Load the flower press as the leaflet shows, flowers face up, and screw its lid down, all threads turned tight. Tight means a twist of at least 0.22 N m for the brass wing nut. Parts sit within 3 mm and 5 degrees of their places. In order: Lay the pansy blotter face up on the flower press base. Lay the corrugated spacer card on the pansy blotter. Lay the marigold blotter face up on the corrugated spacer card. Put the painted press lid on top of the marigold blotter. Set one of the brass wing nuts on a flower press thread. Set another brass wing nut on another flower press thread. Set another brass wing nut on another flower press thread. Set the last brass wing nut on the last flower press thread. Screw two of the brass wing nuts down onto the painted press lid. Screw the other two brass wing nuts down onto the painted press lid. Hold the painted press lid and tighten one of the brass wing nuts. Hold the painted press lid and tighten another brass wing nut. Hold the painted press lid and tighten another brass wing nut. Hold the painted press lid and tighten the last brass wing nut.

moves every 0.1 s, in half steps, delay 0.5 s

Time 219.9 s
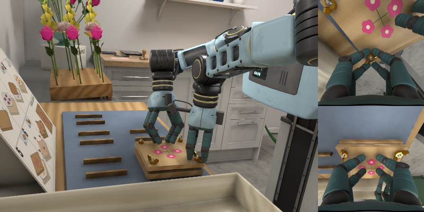C516 R512579438510594468595500531022t519481631i519519631m481519631r481481631e516540530 L534580419500600500520500598003t519509631i519491631m481491631r481509631e561498353

L499500502500352500500
L500500500500350500500
L500500500500348500500e500486507
L500500500500348500500
Rt500493502 L500500500500348500500
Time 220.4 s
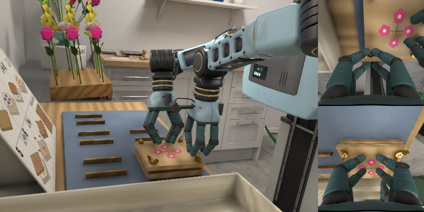C516 R512579438510594468595500531022t519481631i519519631m481519631r481481631e516540530 L534576419500600500452500588003t519509631i519491631m481490632r481509631e562494353

L499500502501350498500
L499500502501350498500e499484509
Ri500521504 L500500500500350500500
L500500500500348500500
L500504500500354500500
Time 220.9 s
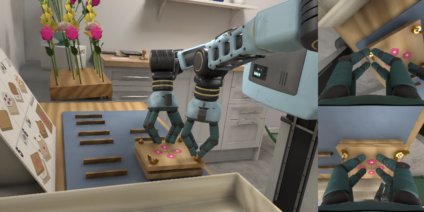C516 R512579438510594468595500531022t519481631i519519631m481519631r481481631e516540530 L534576419499600500400499503003t519509631i519491631m481490632r481509631e562492354

L500518500500378500500
L500530500500418500500
L499528502500488500500
Rt500492502 L500518500500554500500e493510503
L500508500500600500500e498506499
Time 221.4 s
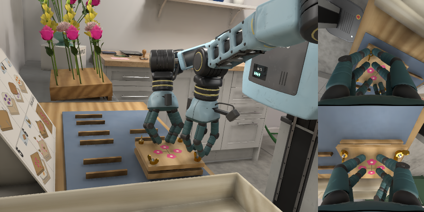C516 R512579438510594468595500531022t519481631i519519631m481519631r481481631e516540530 L534576419500600500447500415003t519509631i519491631m481490632r481509631e562489356

L500502500500622500500
L499502502500630500500m500501499
Ri500522504 L499502502500632500500t499501500
L500502500500634500500
Rt501492502 L500500500500634500500
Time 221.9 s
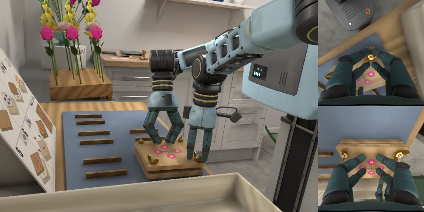C516 R512579438510594468595500531022t518481631i519519631m481519631r481481631e516540530 L534580419500600499469499405002t519509631i519491631m481490632r481509631e560490357

L499500502500634500500
L499500502500634500500t499502501e499506497
L499500502500634500500m500499500
L499500502500628500500
Ri500523504 L500500500500594500500t499504502m500499501
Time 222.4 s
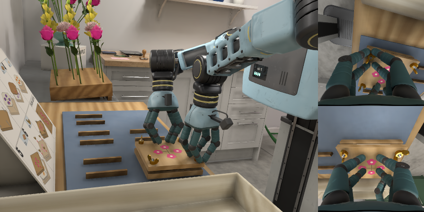C516 R512579438510594468595500530022t518481631i519519631m481519631r481481631e516540530 L534580419500600500406500465001t519508631i519491631m481491631r481509631e561493355

Lm500498501
L498500499t498506502
Lt497508502m500494502
L497500498500506500500t496509503
Lt495509503m500492503
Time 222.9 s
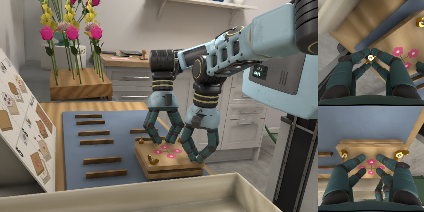C516 R512579438510594468595500531022t519481631i519519631m481519631r481481631e516540530 L534580419500600500414500551000t520506630i519491631m481493630r481509631e560495355

Lt495510503m500491503
Lt494511503m500490503
Ri500524503 Lt494512503m500489503
Rt500492502 Lm500488503
L496500500500508500500t493513504m500487504
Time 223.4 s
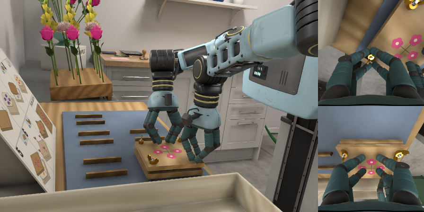C516 R512579438510594468595500531022t519481631i519519631m481519631r481481631e516540530 L534580419500600500422500563000t521506630i519490631m481496630r481510631e561495354

L497500501500530500500t493513504m500486504
L498500499500550500500t492514504m500485504
L498502499500548500500t492515504m500484504
L498500499500536500500t491517505m500482505
Lt490519504m500480505
Lt489520505m500478506
Lt488521505m500476506
Lt488523505m500474506
L497502501501500498500t488524505m500472506
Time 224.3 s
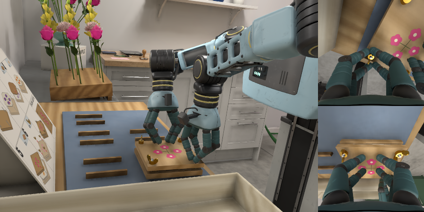C516 R512579438510594468595500530022t519481631i519519631m481519631r481481631e516540530 L534580419499600500433499574000t523504629i519490632m481497629r481511632e561495354

Rt500491503 L499502502501466498500t488525505m500470506
L499502502501424498500t488526505m500469507e500492504
Ri500524503 L499502502501394498500t488526505m500468507
Rt500491502 L499502502501384498500t489525504m500469506
Ri500522503 L501504503501414498500t490522504m500470506
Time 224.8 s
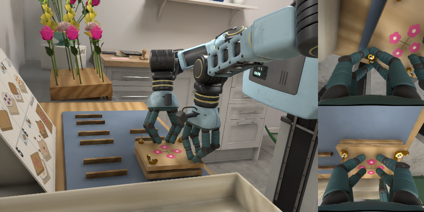C516 R512579438510594468595500530023t519481631i519520631m481519631r481481631e516540530 L534580419499600500437499578000t523504629i519490632m481498628r481511632e561495354

L501504506500450500500t497511502i500502499m500484504r500498499
Ri500521503 Lt504487496i500508496m500518495r500492496
Lt507474492i500517491m500537488r500483491
Lt506470487i500526484m500543479r500474484
Ri500520504 Lt503473487i500524484m500533480r500476484
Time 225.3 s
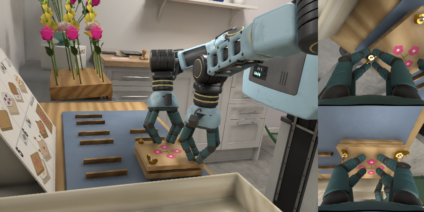C516 R512579438510594468595500530024t519481631i519521631m481519631r481481631e516540530 L534580418500600499404500529009t515515632i519490632m481482633r481510631e561494355

Rt500490502 Lt501483491i500518488m500526484r500480487
Ri500519504 Lt500486493i500515491m500522487r500484490
L498500499501506498500t500502501i500493503m500499500r500506503
L500500500501532498500t500501500i500495502m500502499r500504501
Rt500493502 L500500500500562500500m500502499r500503501
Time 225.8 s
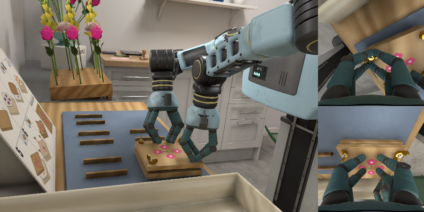C516 R512579438510594468595500530024t518481631i519521631m481519631r481481631e516540530 L534581419499600500401499515000t518509630i519500627m481492630r481502628e560494355

Ri500519503 L500500500500586500500
L499500502500594500500t500496498i500505497m500508496r500493497e500500500
L501500503500572500500t500491496i500513493m500515492r500486492
Rt500494501i500518503 Lt499491496i500517491m500517491r500482490
L499500502m500515492
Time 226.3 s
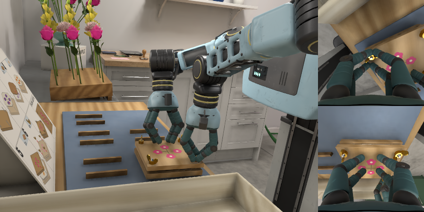C516 R512579438510594468595500530025t518479631i519521632m481519631r481481631e516540530 L534580419500600500403500524000t518510630i519496629m481491630r481506629e561494355

Li500516492r500483491
Ri500517503 L499500502500506500500t496495498i500515493m500513494r500484493
Rt500495502 Lt496496498i500514493m500511494r500486493
L499500502500500500500t496497499i500512495m500510495r500487494
L499500502500470500500t496498499i500510496m500508496r500489495
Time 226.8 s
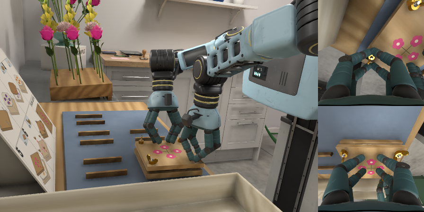C516 R512579438510594468595500530025t518479631i519521632m481519631r481481631e515540530 L534581419500600500424500565000t522505628i519495629m481496628r481506629e561494355

Rt500495501 L499500502500436500500t496499500i500509497m500507497r500490496
Rt500496501i500516503 L499500502500410500500t497499500i500507497m500506497r500492497
L499496502500402500500m500506497r500493497
Ri500515503 L501474503502424501500t499498499i500504498m500505498r500494498
R503518499 L501446498503456502500t499499499i500503498m500504498r500496498
R503500499t501496501 L498418484506482506500t499510503i500490503m500492503r500508503
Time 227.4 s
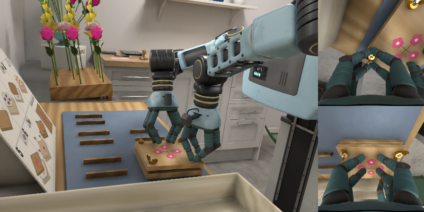C516 R512579438510594468595500530025t518479631i519521631m481519631r481481631e515540530 L534580419500600500419500559000t521506629i519495629m481495629r481506630e561494355

R503476502t501490501i500521502m500506500r500494500 L496406466509494508500t500532504i500466505m500467504r500533504
R502444504499500502500t501475500i500535499m500518500r500482501 L489414436515498514500t500543502i500450502m500451501r500548501e590480427
R500416512498500503500t500469498i500538494m500529500r500471500 L487432406519500519500t500539499i500456499m500457499r500543499e616504408
R494412534498500506500t499472499i500524497m500533500r500467500 L485448383524500522500t500522497r500527497e639524402
R487424558500500507500t499484499i500508499m500524499 L483460375523500524500
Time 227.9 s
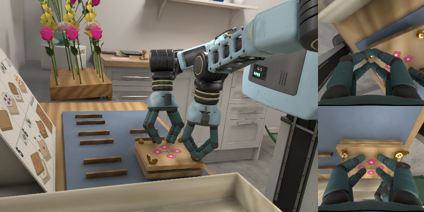C516 R512579438511594468595500530025t518479631i519521631m481519631r481481631e515540530 L534575419498600501401498512000t519508630i519495629m481494630r481506630e564491353

R476442582501502510500t500494500i500499501 L484468385521500523500t500503499
R471454598502502511500t500499500 L486474403517500518500m500498499r500502499
R469464608502502511500 L491484437511500512500
R469468608503500509500 L496492466
R472474599502500508500i500499500
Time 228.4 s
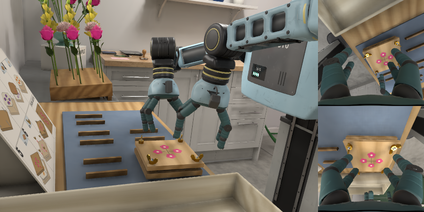C516 R511567441509594467595502530100t519444631i519561630m481549632r481451632e515535534 L531560403487598513402486510096t519556632i519445632m481445632r481555632e587492335

R476478582503500507500
R486486555
R493492529501500503500
hold
hold
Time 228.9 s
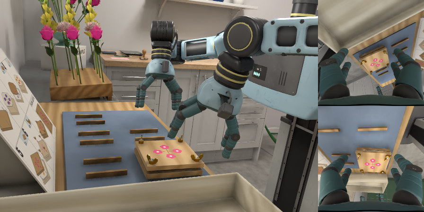C516 R505559460502595468595508529101t519442631i519559631m481558631r481442631e523527551 L528556388477595523403475508100t519558631i519442631m481442631r481558631e601498329

hold
hold
hold
hold
R503500499
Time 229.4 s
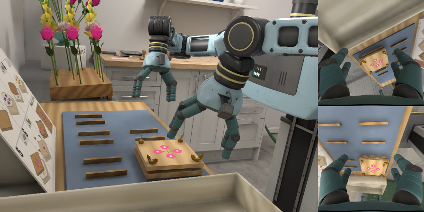C516 R502556469499595468595510529100t519442631i519558631m481558631r481442631e527524556 L528556388477595523403475508100t519558631i519442631m481442631r481558631e601498329

hold
hold
hold
hold
hold
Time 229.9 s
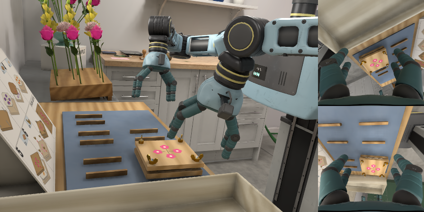C516 R502556469499595468595511529100t519442631i519558631m481558631r481442631e527524556 L528556388477595523403475508100t519558631i519442631m481442631r481558631e601498329

hold
hold
hold
hold
hold
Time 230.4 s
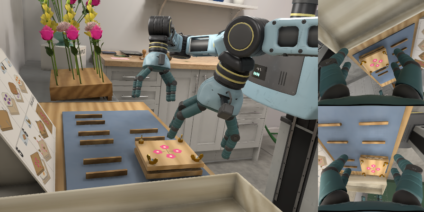C516 R502556469499595468595511529100t519442631i519558631m481558631r481442631e527524556 L528556388477595523403475508100t519558631i519442631m481442631r481558631e601498329

done
